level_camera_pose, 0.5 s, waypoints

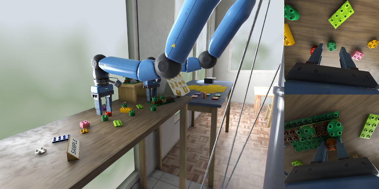R 52 259 1062, 0 100 0, -81 0 -59, 30. L -187 240 780, 0 100 0, -57 0 -82, 50. Base. Camera 1198, -1 21 98, 100 4 0
R513565515500600500419500441030 L453560445500600500443500418050 B500500500

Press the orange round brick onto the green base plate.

R513568515500600500420500440000
